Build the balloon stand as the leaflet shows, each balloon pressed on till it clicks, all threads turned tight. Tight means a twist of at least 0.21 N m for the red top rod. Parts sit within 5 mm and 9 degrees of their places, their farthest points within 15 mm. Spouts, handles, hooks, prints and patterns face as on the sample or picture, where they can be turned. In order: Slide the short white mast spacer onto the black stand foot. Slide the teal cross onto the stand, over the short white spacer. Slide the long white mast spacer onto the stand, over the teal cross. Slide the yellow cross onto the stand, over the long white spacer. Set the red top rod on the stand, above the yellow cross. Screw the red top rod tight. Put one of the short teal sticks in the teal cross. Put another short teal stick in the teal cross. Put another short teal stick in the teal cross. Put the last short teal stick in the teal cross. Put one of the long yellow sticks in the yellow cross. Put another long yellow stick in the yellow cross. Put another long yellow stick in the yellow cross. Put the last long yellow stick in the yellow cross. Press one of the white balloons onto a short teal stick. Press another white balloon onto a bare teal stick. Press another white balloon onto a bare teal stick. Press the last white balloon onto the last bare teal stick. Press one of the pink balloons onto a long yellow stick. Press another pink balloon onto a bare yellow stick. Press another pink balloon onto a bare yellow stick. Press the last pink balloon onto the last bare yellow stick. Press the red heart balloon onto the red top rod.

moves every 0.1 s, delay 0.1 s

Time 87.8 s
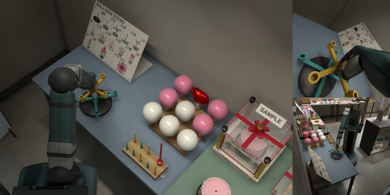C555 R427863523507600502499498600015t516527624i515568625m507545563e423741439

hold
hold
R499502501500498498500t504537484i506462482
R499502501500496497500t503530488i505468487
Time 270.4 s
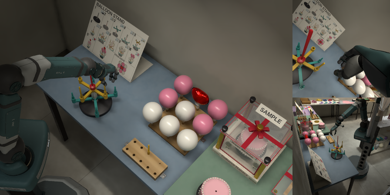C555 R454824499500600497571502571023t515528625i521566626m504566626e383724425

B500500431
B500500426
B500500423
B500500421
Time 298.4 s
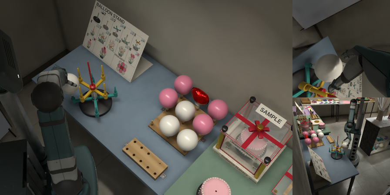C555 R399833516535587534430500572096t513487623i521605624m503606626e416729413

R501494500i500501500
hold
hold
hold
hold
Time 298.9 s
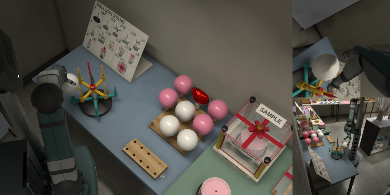C555 R399832516535587534430500572096t515488623i521606624m504606626e416729412

hold
R500494500
R501487499
R505481495500501500500
R511479491500502500500
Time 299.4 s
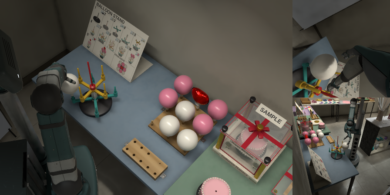C555 R400827516536587534431500572096t515488623i521606624m504606626e417727409

R520482483500504500500
R528487476500506501500
R536494471500507501500
R541501468499508500500
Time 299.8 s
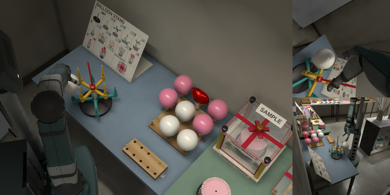C555 R411821506537587531437499577096t515488623i521605624m504606626e420723398

R543506468499509500500
R543508468499510501500
R544509468499511501500
R546509469499512501500
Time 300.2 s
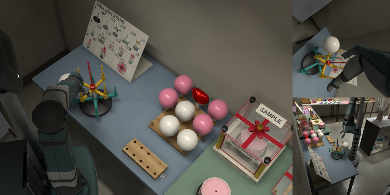C555 R428824492540588525449499586096t515488623i521605624m504606626e424720387

R548509472499513500500
R549509474499513500500
R551509477499514500500
R552509479499515500500
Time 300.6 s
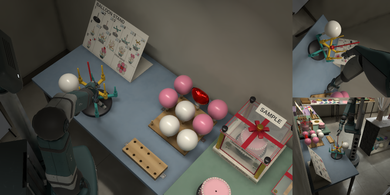C555 R448828480543589516466499594096t515488623i521605624m504606626e425720383

R553509481499515501500
R554509483500515500500
R556509486500515500500
R557509489500515500500
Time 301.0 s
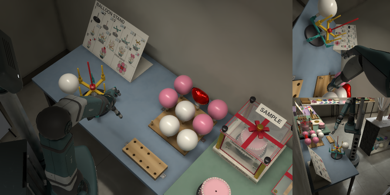C555 R469832473544589506488500599096t515488623i521605624m504606626e428720385

R557508492500514500500
R557509493500513500500
R557509495500513500500
R557509497500512501500
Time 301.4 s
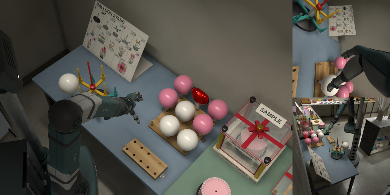C555 R492836470544590497507499600096t515488623i521605624m504606626e436723393

R557512498500511501500
R555515498500510500500
R550520498500509500500
R542525498500507500500
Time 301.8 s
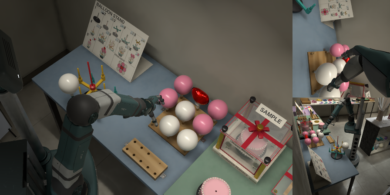C555 R514842469541591490523500597096t515488623i521605624m504606626e449728401

R529529498500505500500
R518531499
R508529499
R503526500501500499500
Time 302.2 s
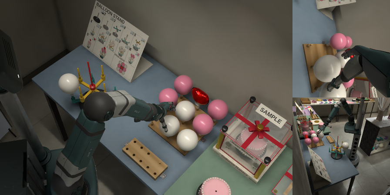C555 R522855469540591488527501596096t515488623i521605624m504606626e458735408

R501522500
R500517500
R500509500500500500500
hold
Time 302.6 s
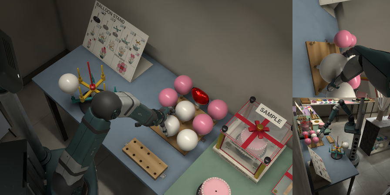C555 R522862469541591489527500596096t515488623i521605624m504606626e462739412

hold
Rt500509501i500496501m500495499
hold
Rt500507501i500493501m500495500
Rt500500501i500499500m500494500
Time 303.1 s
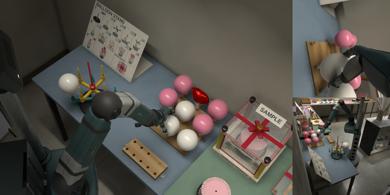C555 R522862469541591489527500596092t515495624i521602625m504601625e462739412

Rm500494500
Rt500501500m500494500
Rt500506501i500496501m500500501
Rt500511502i500493502m500499501
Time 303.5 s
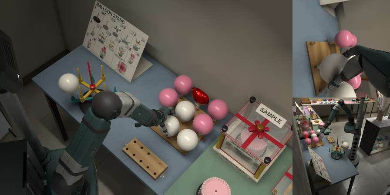C555 R522862469541591489527500596091t515493624i521601625m504598625e462739412

Rt500514502i500491502m500497500
Rm500495500
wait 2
R500494499
R500487500
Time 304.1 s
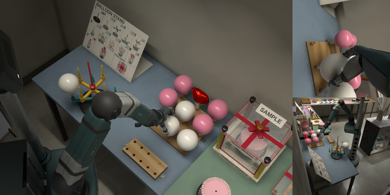C555 R522862469541591489527500596086t515497625i521599626m504597625e462738411

R499478500
R498472502500499500500
R494468508500498500500
R489466516500496500500
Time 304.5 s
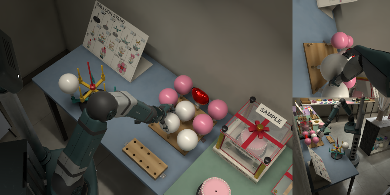C555 R522852469541591489526500596085t515498625i521598626m504597625e456733407

R482467525500494500500
R476470533500492500500
R473474539500491500500i500492501m500496500
R471478541500490500500
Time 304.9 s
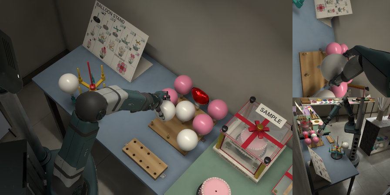C555 R514838481542590493517500599084t515498625i521598626m504597625e448730405

R469481542500490500500
R469482543500491501500
R468482543500491501500
R468482542500491500500
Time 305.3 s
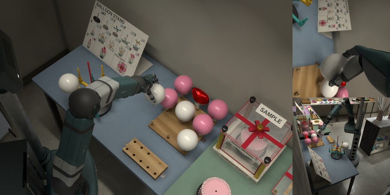C555 R501830499542591498503500600083t515498625i521597626m504595625e444730409

R467482541500491500500t500510501
R466481540501491500500
R464481539501492500500
R463481537500492500500
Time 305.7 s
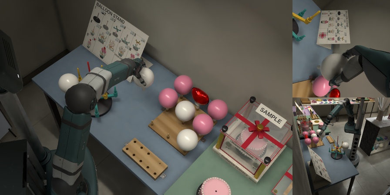C555 R488822517542591504489500599082t515499625i521597626m504595625e440732415

R461480534500492500500
R459480532500492500500
R457479528501492500500
R455479524501492500500
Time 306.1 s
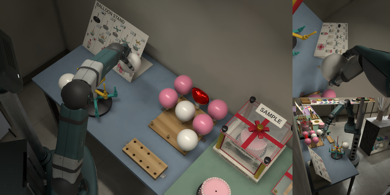C555 R471813531541591509477501597082t515499625i521597626m504595625e436734420

R453480520500491500500
R451482518500491500500
R449486517500491500500
R448490516500491500500
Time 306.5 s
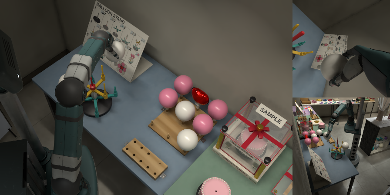C555 R451805540540591514465501594082t515499625i521597626m504595625e430735422

R451499515500492500500
R454509514500493501500
R461520512500494501500
R467529510501495500500
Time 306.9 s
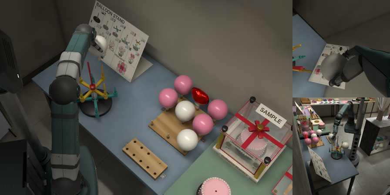C555 R431806547538591518454501589082t515499625i521597626m504595625e425739427

R475539508501496500500
R481546506500497500500
R489547503
R494542501500499500500t502509501m500497500
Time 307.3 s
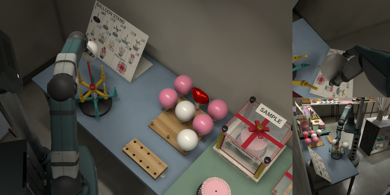C555 R422824550537591520449501586082t515499625i521597626m504595625e422744434

R497530500
R498519499
R499509499
hold
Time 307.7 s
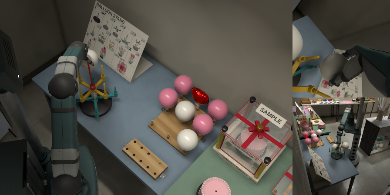C555 R421836550536591521449501586083t516498625i521597626m504595625e422747437

Rt499511501i499493501
hold
hold
R501501502
R502502503
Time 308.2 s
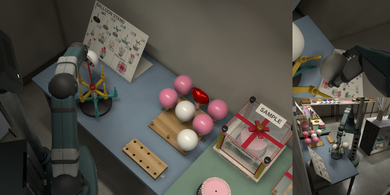C555 R421836550536591521449501586087t515495624i521598626m504597625e422748437

R502502502
R501502500
R500502499
R500504499
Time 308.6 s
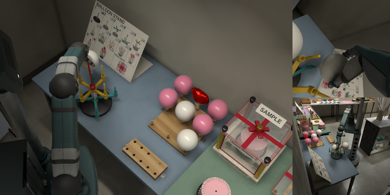C555 R421837551537591521449501586089t515494624i521599625m504597625e422748438

R500506500
R500506500
R500505500
R500505499
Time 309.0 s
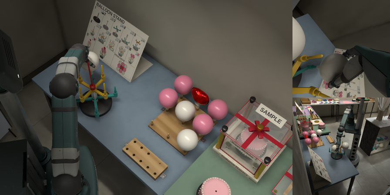C555 R421839551537591521449501586089t515494624i521599625m504597625e422749438

R500504499
R500502500
hold
hold
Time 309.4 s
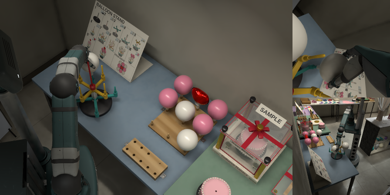C555 R421840551537591521449501586089t515494624i521599625m504597625e422750439

R500503500
R500506500t499524502i500486502m501492501
R501507499t500537500i499477502m501488500
R501507499t501539499i499476501m501487499
R500507499t502539499i499475501
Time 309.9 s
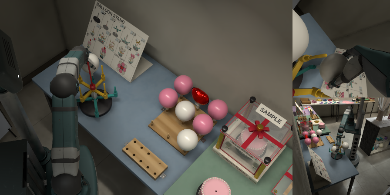C555 R422842551537591521449501586088t514495624i521599625m504597626e422751439

R500509500
R500512500m501486500
R500514500
R500517499
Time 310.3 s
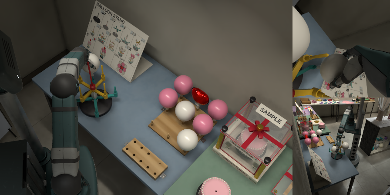C555 R421843551536590522449500586088t510495624i520599625m503597625e422751440

R500519499
R500518499498500500500
hold
hold
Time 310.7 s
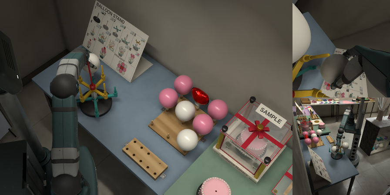C555 R421844551536590523449499586088t507495623i520599625m503597625e422752440

R499512497
R497507496
R497503496
R498500496498500500500
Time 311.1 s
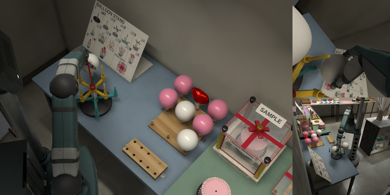C555 R420843550536591522449499586088t509495624i521599625m504597625e421751439

R499500497
Rt503539500m500487500
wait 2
R501500500t501520502i500487502m501493500
R501499500t501500500i501500500m501500500
